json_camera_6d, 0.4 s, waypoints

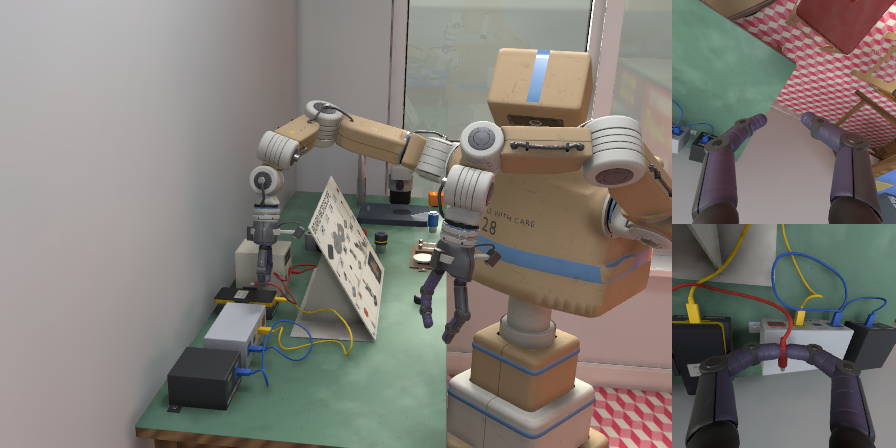R -159 140 1635, -3 100 5, -6 5 -100, 3, tips 0 -11 129, 0 9 130. L 169 169 1214, -17 95 25, 43 30 -85, 40, tips 0 28 146, 0 -28 147. Base. Camera 785, 1 -94 -33
{"right": {"position": [-0.159, 0.140, 1.635], "rotation": [0.998, 0.033, -0.057, -0.058, 0.053, -0.997], "gripper": 0.003, "thumb": [0.000, -0.011, 0.129], "index": [0.000, 0.009, 0.130]}, "left": {"position": [0.169, 0.169, 1.214], "rotation": [0.888, 0.041, 0.457, 0.426, 0.299, -0.854], "gripper": 0.040, "thumb": [0.000, 0.028, 0.146], "index": [0.000, -0.028, 0.147]}, "base": [0.000, 0.000, 0.000]}

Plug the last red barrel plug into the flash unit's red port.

{"right": {"position": [-0.125, 0.201, 1.638], "rotation": [0.993, 0.031, -0.116, -0.116, -0.010, -0.993], "gripper": 0.000, "thumb": [0.000, 0.008, 0.115], "index": [0.000, -0.021, 0.103]}, "left": {"position": [0.169, 0.169, 1.214], "rotation": [0.889, 0.044, 0.456, 0.423, 0.307, -0.853], "gripper": 0.040, "thumb": [0.000, 0.029, 0.146], "index": [0.000, -0.028, 0.147]}, "base": [0.000, 0.000, 0.001]}
